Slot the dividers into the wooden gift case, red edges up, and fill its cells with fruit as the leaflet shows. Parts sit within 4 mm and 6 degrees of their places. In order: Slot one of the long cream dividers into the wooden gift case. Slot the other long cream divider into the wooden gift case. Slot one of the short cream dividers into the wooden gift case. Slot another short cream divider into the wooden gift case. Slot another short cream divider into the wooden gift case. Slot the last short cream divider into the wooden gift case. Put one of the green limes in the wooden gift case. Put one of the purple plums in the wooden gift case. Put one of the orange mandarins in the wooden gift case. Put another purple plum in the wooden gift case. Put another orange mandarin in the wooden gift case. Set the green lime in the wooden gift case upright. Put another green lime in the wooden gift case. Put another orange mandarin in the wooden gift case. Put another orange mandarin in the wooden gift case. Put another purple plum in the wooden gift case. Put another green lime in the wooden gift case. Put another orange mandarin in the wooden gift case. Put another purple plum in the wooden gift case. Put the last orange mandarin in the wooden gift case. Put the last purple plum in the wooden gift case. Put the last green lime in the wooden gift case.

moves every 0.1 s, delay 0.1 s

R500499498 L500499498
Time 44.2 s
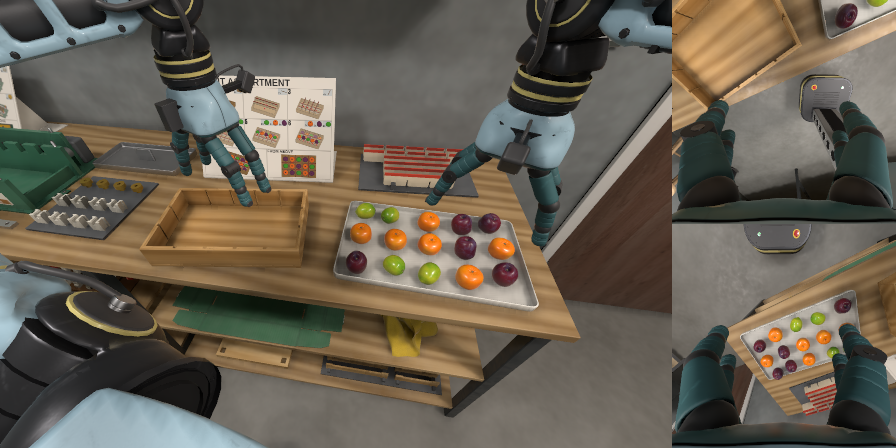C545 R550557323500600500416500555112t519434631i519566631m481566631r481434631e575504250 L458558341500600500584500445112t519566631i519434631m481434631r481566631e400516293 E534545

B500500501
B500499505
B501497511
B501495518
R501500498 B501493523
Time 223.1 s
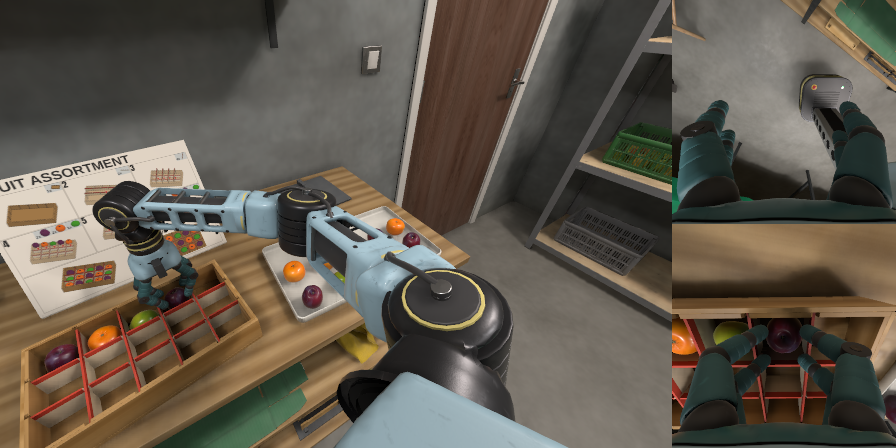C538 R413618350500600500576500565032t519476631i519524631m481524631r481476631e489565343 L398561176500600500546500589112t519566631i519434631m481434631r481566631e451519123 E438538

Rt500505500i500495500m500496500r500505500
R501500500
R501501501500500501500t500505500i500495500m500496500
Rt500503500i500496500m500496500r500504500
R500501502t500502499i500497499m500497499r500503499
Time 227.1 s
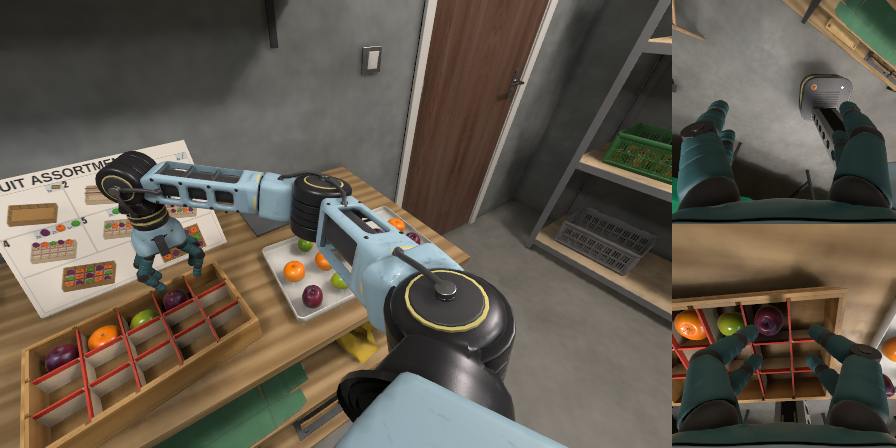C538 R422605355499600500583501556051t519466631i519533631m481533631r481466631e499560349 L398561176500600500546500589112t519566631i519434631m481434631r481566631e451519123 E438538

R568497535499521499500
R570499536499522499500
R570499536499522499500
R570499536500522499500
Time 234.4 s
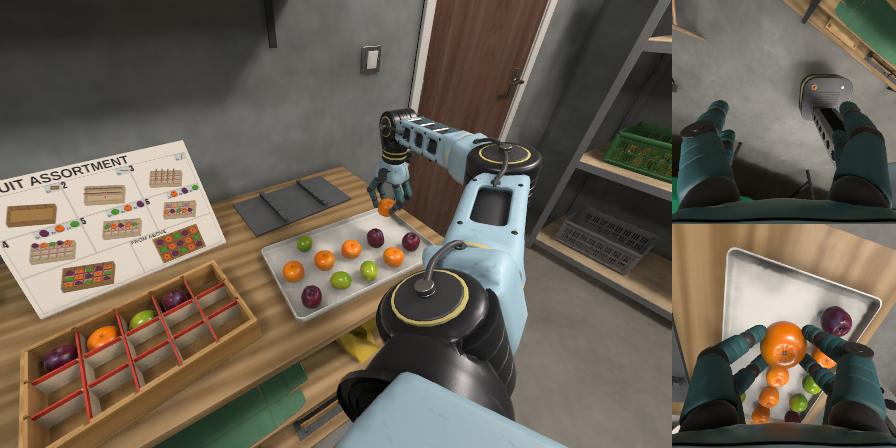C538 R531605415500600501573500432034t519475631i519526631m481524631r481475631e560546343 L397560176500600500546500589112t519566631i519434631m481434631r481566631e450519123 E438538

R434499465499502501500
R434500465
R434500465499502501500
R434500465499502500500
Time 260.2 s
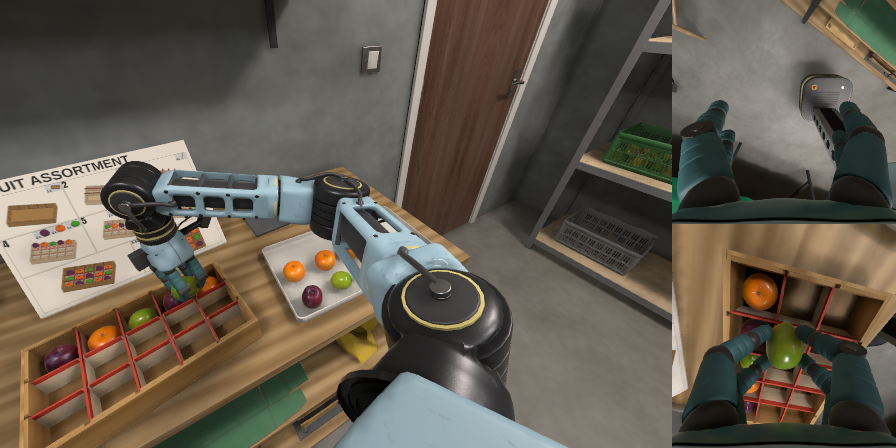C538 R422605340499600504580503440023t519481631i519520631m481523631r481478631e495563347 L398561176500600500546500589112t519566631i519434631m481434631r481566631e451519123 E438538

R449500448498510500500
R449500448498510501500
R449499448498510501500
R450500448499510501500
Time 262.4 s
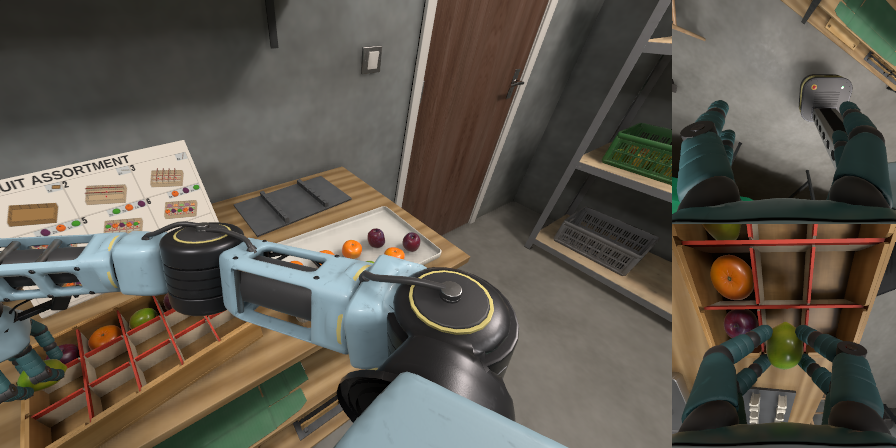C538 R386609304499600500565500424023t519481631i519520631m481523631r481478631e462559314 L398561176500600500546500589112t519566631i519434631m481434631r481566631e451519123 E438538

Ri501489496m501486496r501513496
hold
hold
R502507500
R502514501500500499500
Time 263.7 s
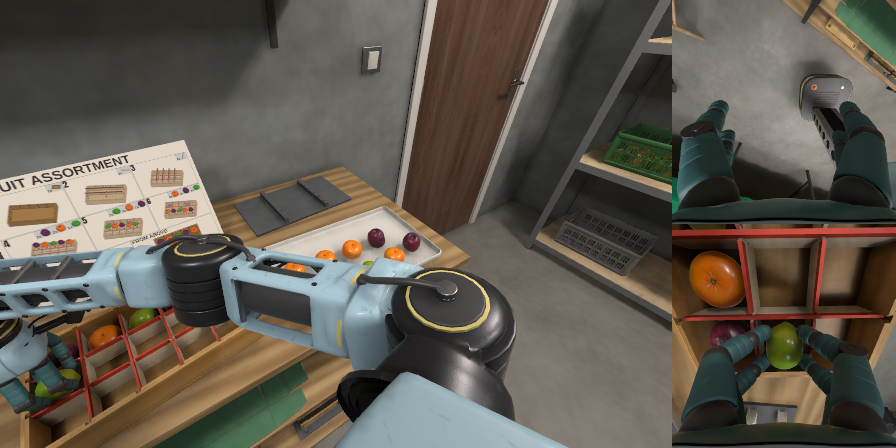C538 R386618304501600500565500424026t519479631i519521631m481525631r481476631e462563312 L398561176500600500546500589112t519566631i519434631m481434631r481566631e451519123 E438538

hold
Rt500498500i500502500m500499500r500501500
Rm500499500r500501500
hold
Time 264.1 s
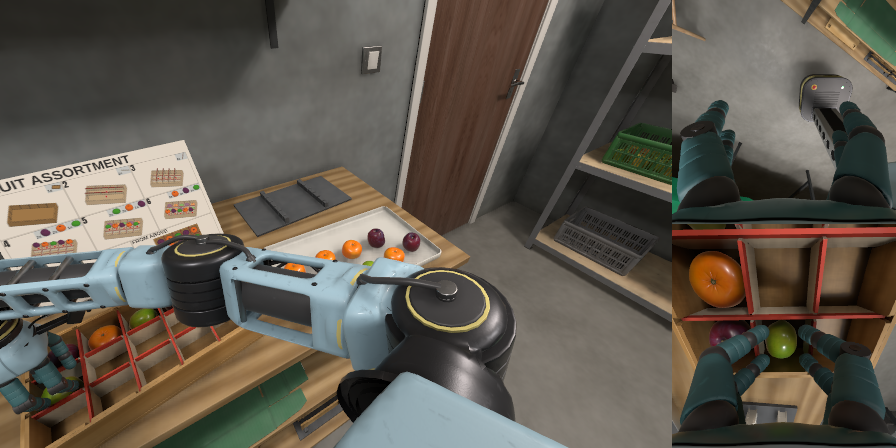C538 R386618304500600500565500424031t519476631i519523631m481525631r481476631e462563312 L398561176500600500546500589112t519566631i519434631m481434631r481566631e451519123 E438538

hold
Ri500501500
Rr500499500
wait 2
R501500500t500509500i500491500m500495500r500505500
R500501500r500510500
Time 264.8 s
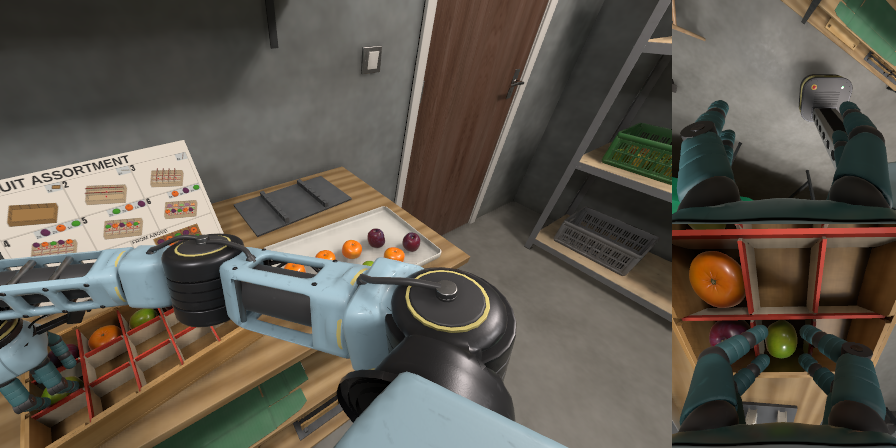C538 R386618304500600500565500424029t519478631i519523631m481524631r481476631e462563312 L398561176500600500546500589112t519566631i519434631m481434631r481566631e451519123 E438538

Rt500504500i500496500m500495500r500505500
R500501500t500503500i500496500m500495500r500505500
R500501500500500501500m500495500r500503500
R500502500i500497499m500497499r500504499
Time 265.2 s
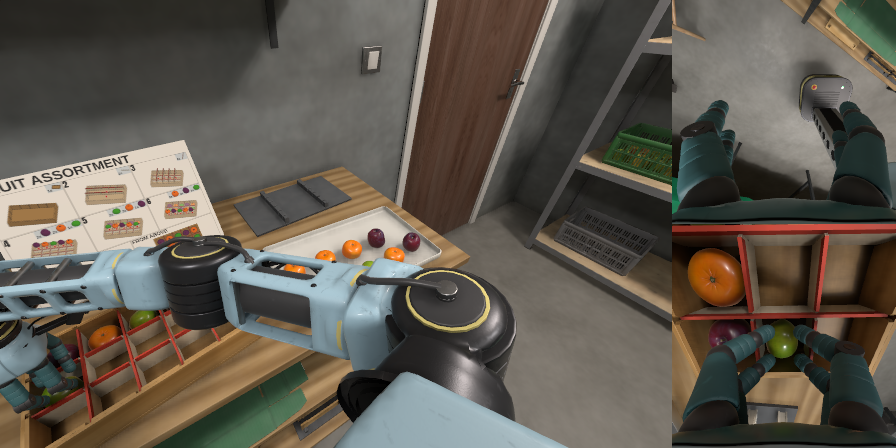C538 R385619304500600500565500424016t519484631i519516631m481518631r481483631e462563311 L398561176500600500546500589112t519566631i519434631m481434631r481566631e451519123 E438538

R500502500t500505498i500492497m500492497r500509497
R500502501t500501500i500498500m500497499r500502499
R500503500t500503499i500495498m500493498r500505498
R501503500t500497502i500504502m500503502r500496502
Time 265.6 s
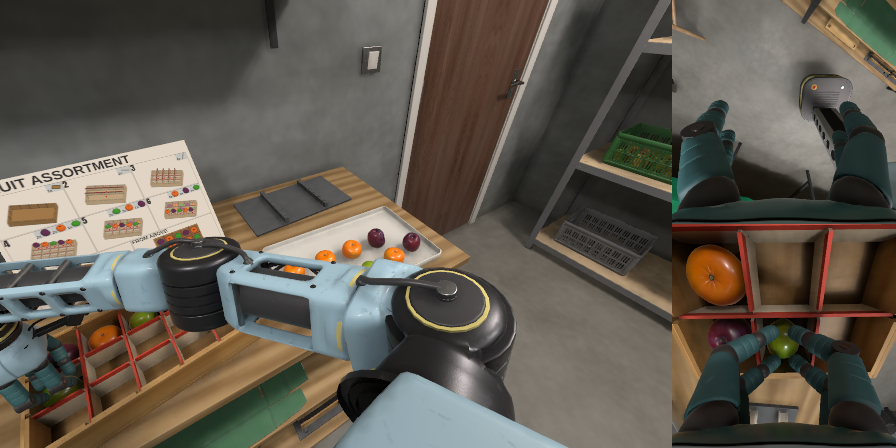C538 R385620304500600500565500424009t519487630i519512629m481512629r481488629e461563310 L398561176500600500546500589112t519566631i519434631m481434631r481566631e451519123 E438538

R502503500t500498501i500503502m500503502r500497502
R504502500r500496502
R504501501
R505501501
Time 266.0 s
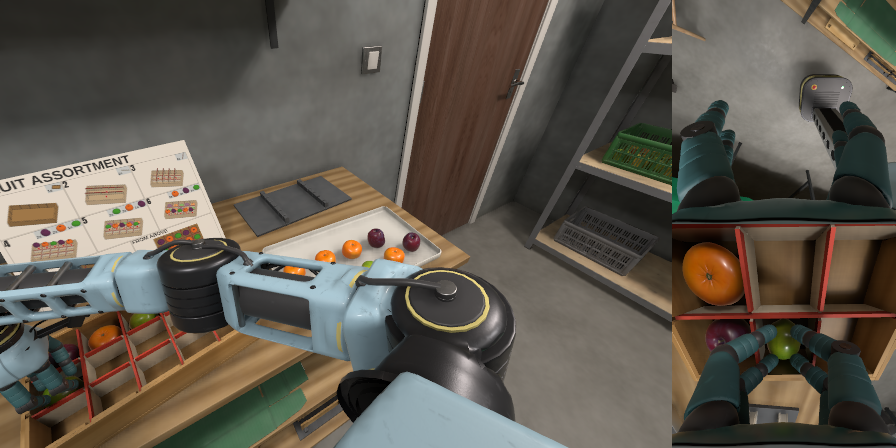C538 R385621304500600500565500424014t519485631i519515631m481515631r481485631e462564311 L398561176500600500546500589112t519566631i519434631m481434631r481566631e451519123 E438538

R505501501
R505501500
R505501500
hold
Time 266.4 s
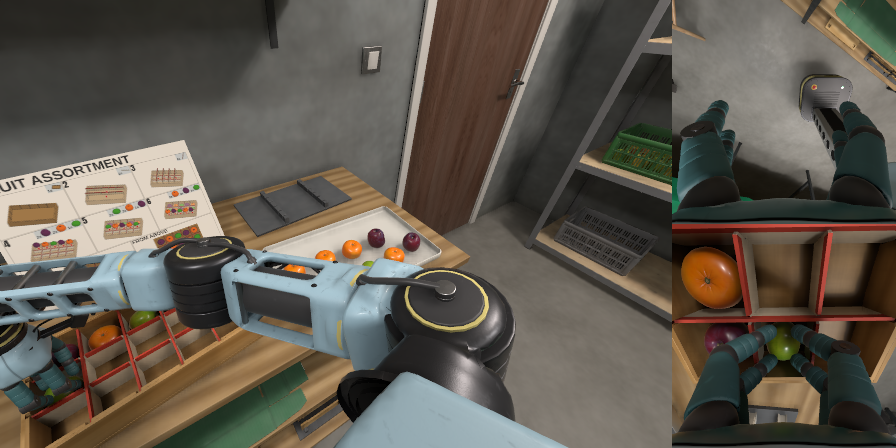C538 R386621304499600500565500424014t519485631i519515631m481515631r481484631e462564313 L398561176500600500546500589112t519566631i519434631m481434631r481566631e451519123 E438538

hold
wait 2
R502497501t500494500i500506500m500506500r500495501
R502494501t500492500i500508500m500508500r500491501
R501490501r500490500
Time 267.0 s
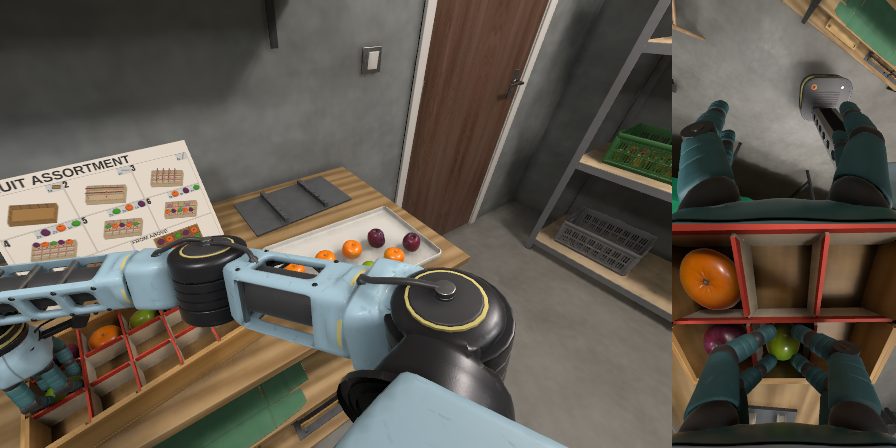C538 R386621304500600500565500424019t519482631i519517632m481518631r481482631e463564313 L398561176500600500546500589112t519566631i519434631m481434631r481566631e451519123 E438538

R500488500r500495500
Rr500499499
R501494500
Rr500501500
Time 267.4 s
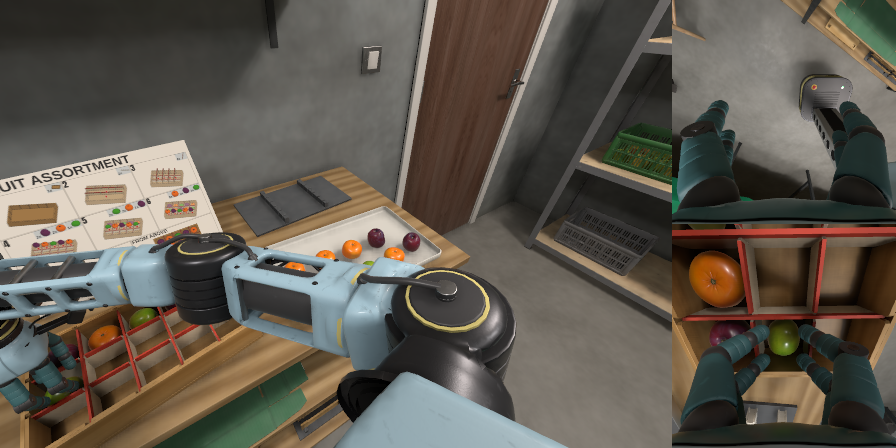C538 R386618304500600500565500424029t519477631i519523631m481523631r481476631e462563313 L398561176500600500546500589112t519566631i519434631m481434631r481566631e451519123 E438538

Rr500501500
hold
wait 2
R502486500t500489500i500511500m500511500r500489500
R504473502
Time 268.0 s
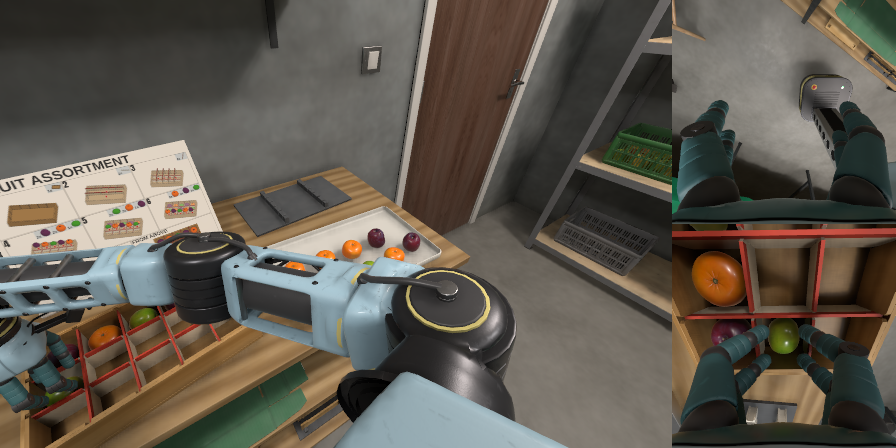C538 R386617304500600500565500424033t519475631i519525632m481525631r481475631e462562313 L398561176500600500546500589112t519566631i519434631m481434631r481566631e451519123 E438538

R510463507
R520462515
R534471526
R547483537
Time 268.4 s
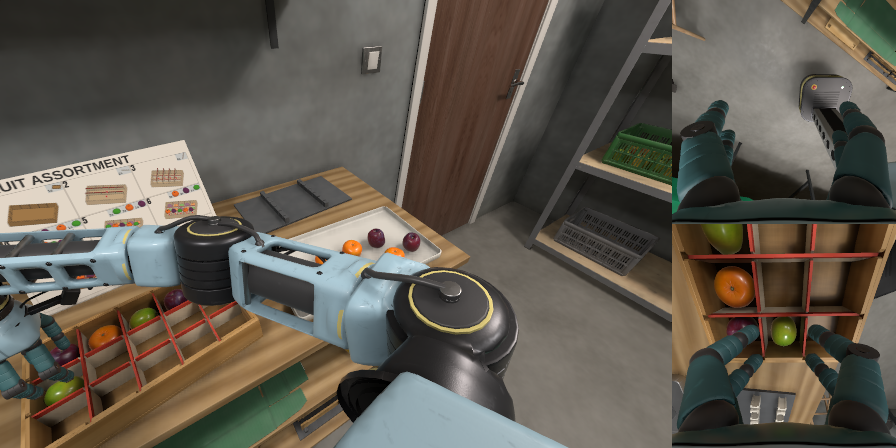C538 R390606308499600500565501424051t519466631i519533631m481533631r481466631e466559321 L398561176500600500546500589112t519566631i519434631m481434631r481566631e452519123 E438538

R557492544
R562497547500501499500
R563498548
R564499548
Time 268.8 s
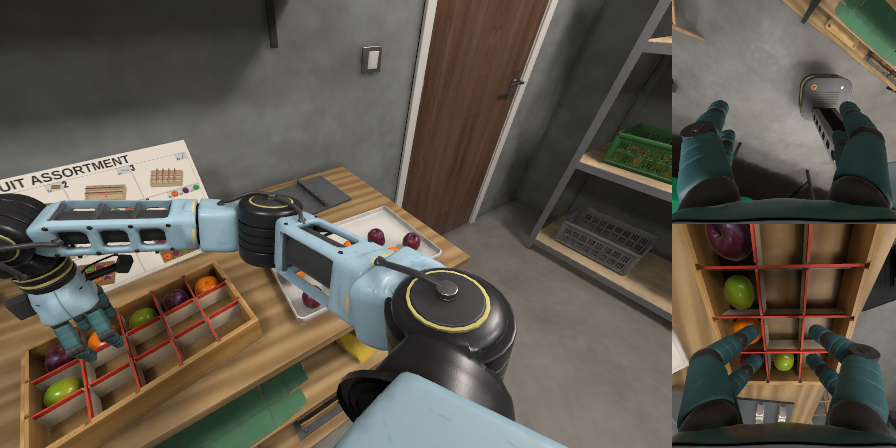C538 R407604321498600501565502424051t519466631i519534631m481534631r481466631e481562338 L398561176500600500546500589112t519566631i519434631m481434631r481566631e451519123 E438538

R564499548499501498500
R564500548
R563500548499501499500
R563500548500501499500
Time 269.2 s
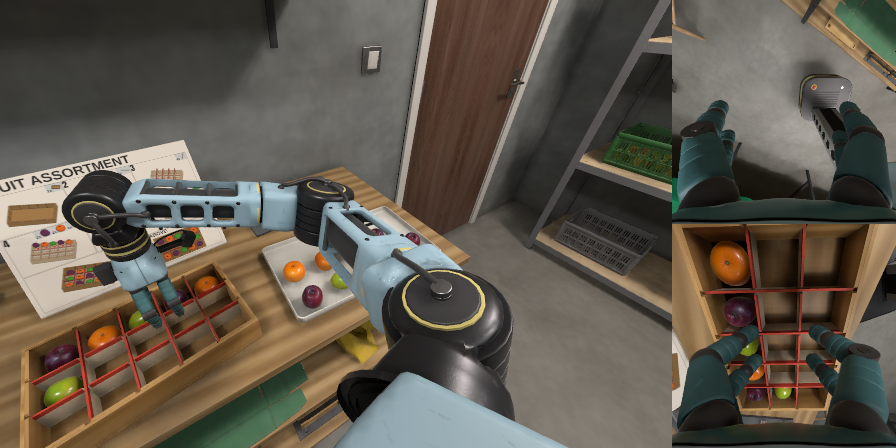C538 R426604336499600500564501423051t519466631i519534631m481534631r481466631e501563349 L398561176500600500546500589112t519566631i519434631m481434631r481566631e451519123 E438538

R563499548500501499500
R563499548
R563499548500501499500
R563499548500502499500
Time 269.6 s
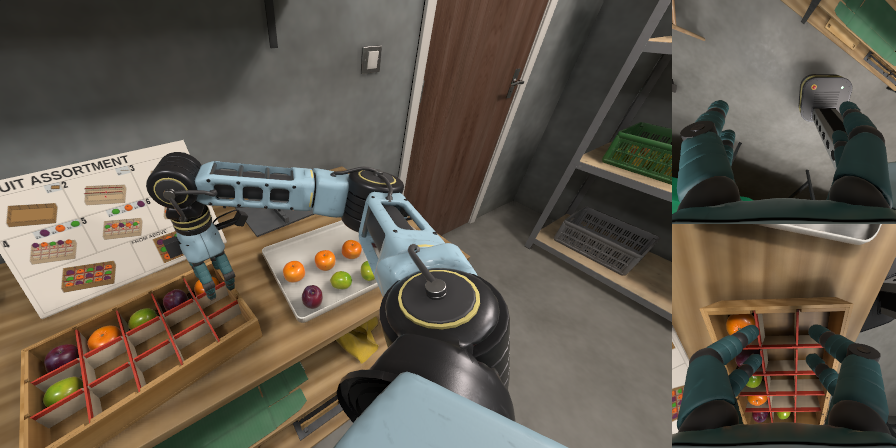C538 R444604351499600500563501423051t519466631i519534631m481534631r481466631e521561353 L398561176500600500546500589112t519566631i519434631m481434631r481566631e451519123 E438538

R563499548
R562500547
R558506544500501499500
R552512540
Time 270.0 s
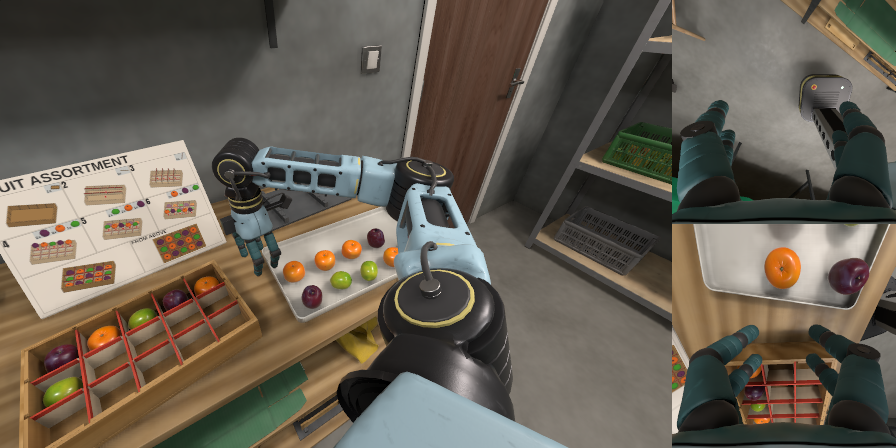C538 R463604366499600500562500422051t519466631i519534631m481534631r481466631e538556352 L397560176500600500546500589112t519566631i519434631m481434631r481566631e451519123 E438538

R541518531
R530520522
R518516513
hold
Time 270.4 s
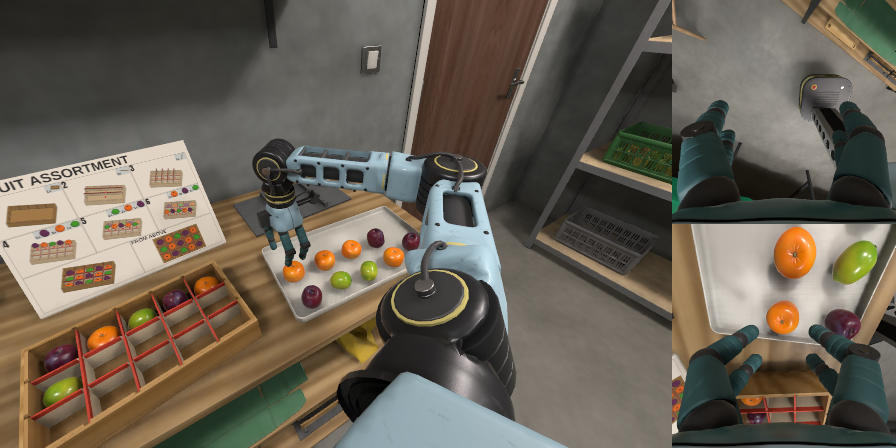C538 R473610374500600500562500422051t519466631i519534631m481534631r481466631e546553350 L397560176500600500546500589112t519566631i519434631m481434631r481566631e451519123 E438538

hold
hold
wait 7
R499499498
hold
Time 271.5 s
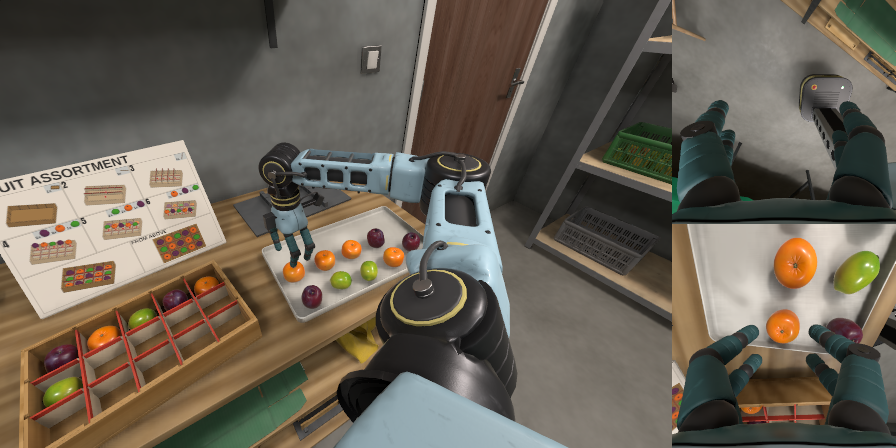C538 R474611375500600500562500422051t519466631i519534631m481534631r481466631e547553350 L397561176500600500546500589112t519566631i519434631m481434631r481566631e451519123 E438538

hold
hold
hold
R501511499
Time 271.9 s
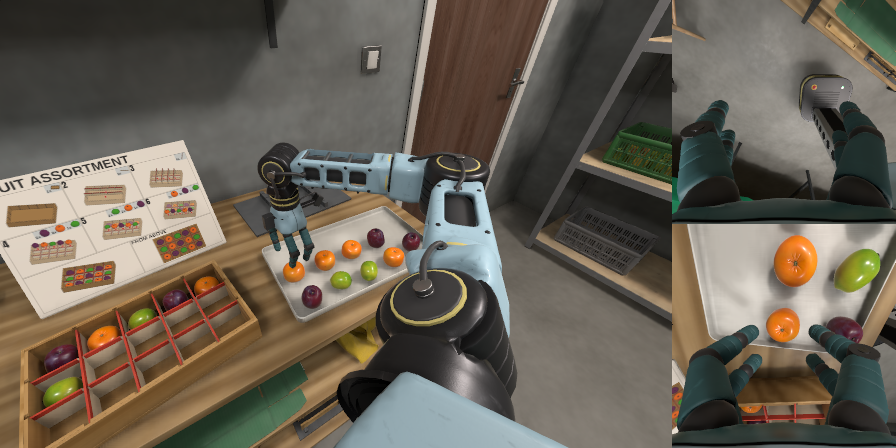C538 R474611375500600500562500422051t519466631i519534631m481534631r481466631e546553350 L397561176500600500546500589112t519566631i519434631m481434631r481566631e451519123 E438538

R501523500500501500500
R501533500
R500535500
R501532499
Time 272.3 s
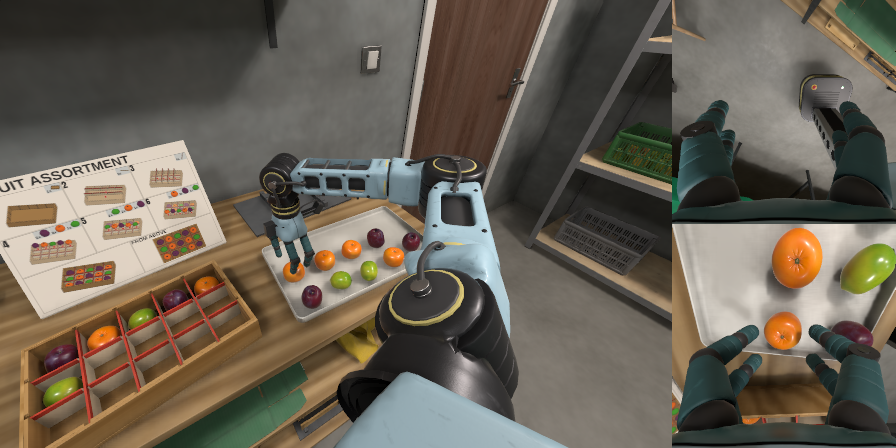C538 R474620375500600500561500421051t519466631i519534631m481534631r481466631e546555350 L397560176500600500546500589112t519566631i519434631m481434631r481566631e451519123 E438538

R501525499
R501516499
hold
hold
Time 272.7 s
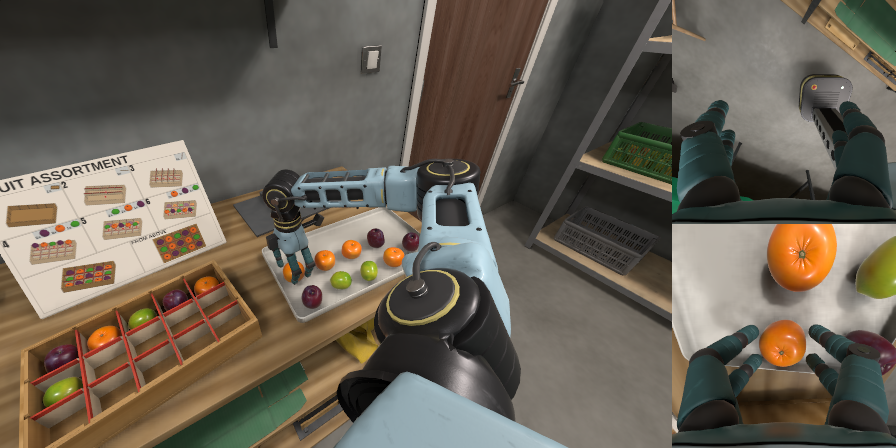C538 R474626375500600500561500421051t519466631i519534631m481534631r481466631e545556351 L397560176500600500546500589112t519566631i519434631m481434631r481566631e451519123 E438538

Rt500505500i500495500m500495500r500505500
hold
Rt500505500i500495500m500495500r500505500
Rt500505500i500494500m500495500r500505500
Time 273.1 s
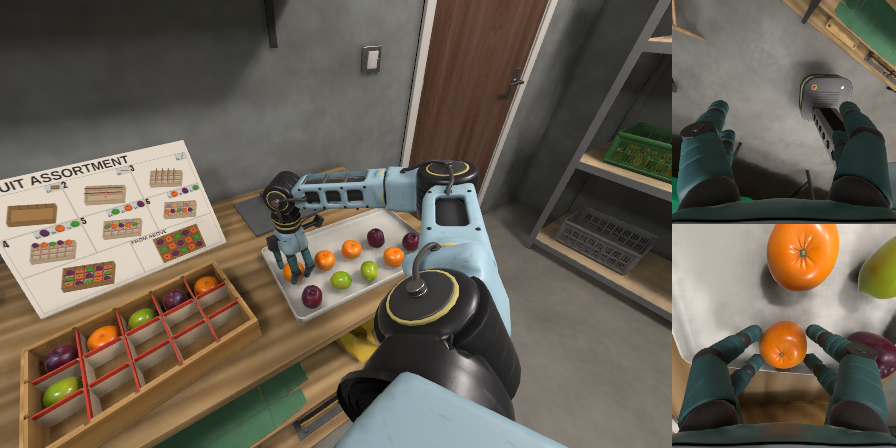C538 R474626375500600500561500421043t519471631i519530632m481530631r481470631e545556351 L397561176500600500546500589112t519566631i519434631m481434631r481566631e451519123 E438538

Rt500505500i500494500m500494500r500505500
Rt500505500i500494500m500494500r500505500
Rt500502499i500496499m500496499r500503499
Rt500505499i500491498m500492498r500508498
Rt500508497i500486495m500487496r500513496
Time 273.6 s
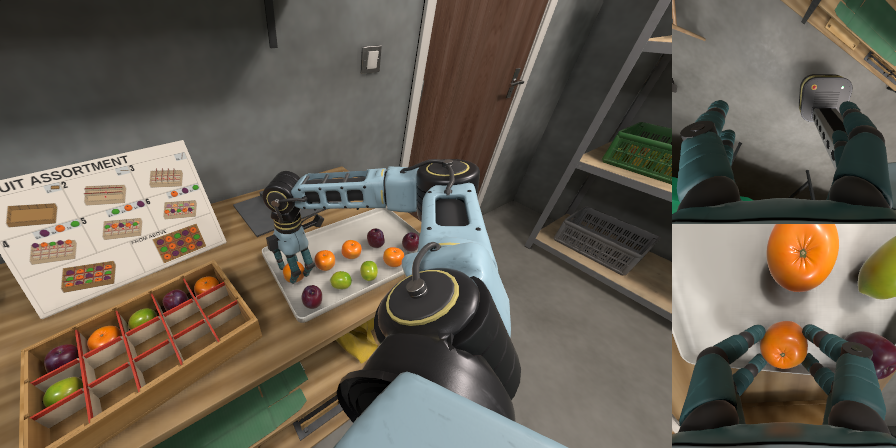C538 R474626375500600500561500421037t519473631i519527632m481527631r481473631e545556351 L397561176500600500546500589112t519566631i519434631m481434631r481566631e451519123 E438538

Rt500509498i500486496m500486496r500514496
hold
hold
R501489499
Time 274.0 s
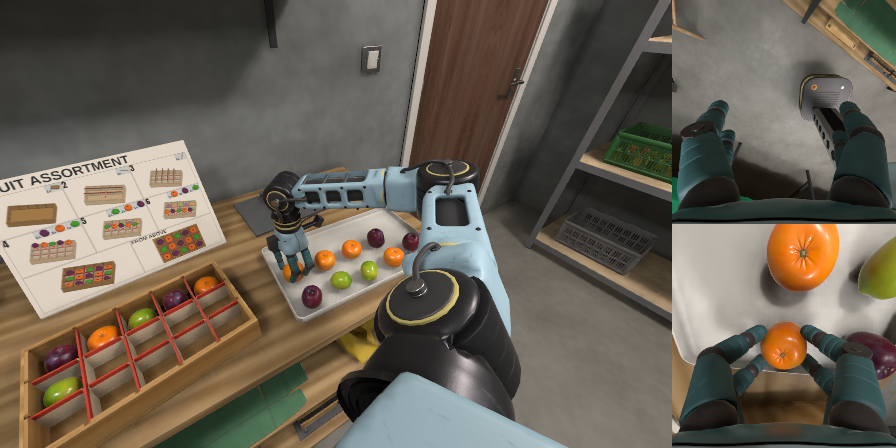C538 R474626375500600500561500421033t519475630i519525631m481525631r481474631e545556351 L397560176500600500546500589112t519566631i519434631m481434631r481566631e451519123 E438538

R501477499
R500462499
R498452498
R490450492
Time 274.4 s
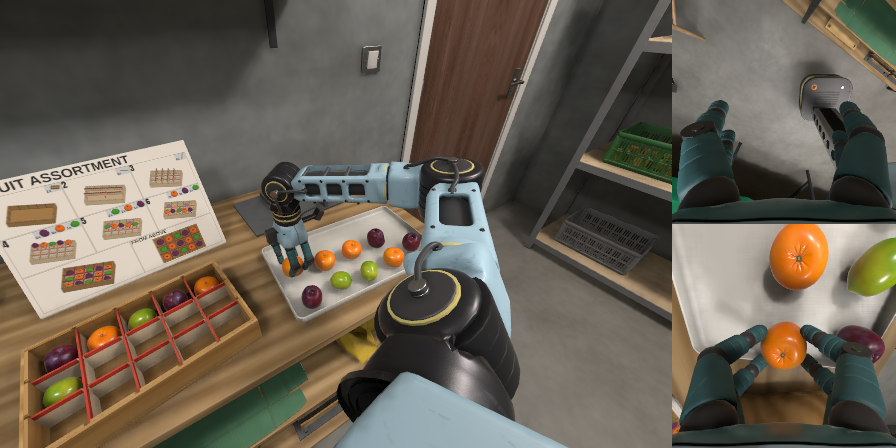C538 R474617375500600500561500421033t519476630i519524631m481525631r481474631e546554350 L397560176500600500546500589112t519566631i519434631m481434631r481566631e451519123 E438538

R480454483
R466468472500499500500
R455482464
R448492459e454512509
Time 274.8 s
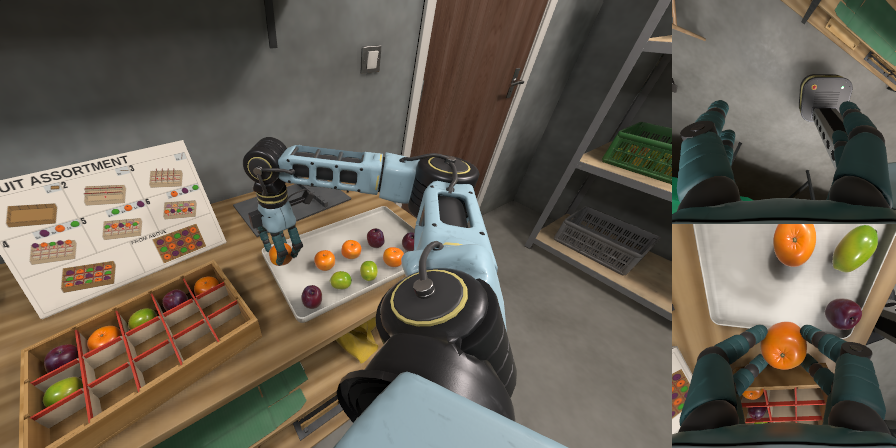C538 R465605368500600500562500421033t519476630i519524631m481525631r481474631e540556352 L397560176500600500546500589112t519566631i519434631m481434631r481566631e451519123 E438538

R445497456500499500500e449514506
R444498455500498500500e446512504
R444499455e444513500
R445500455
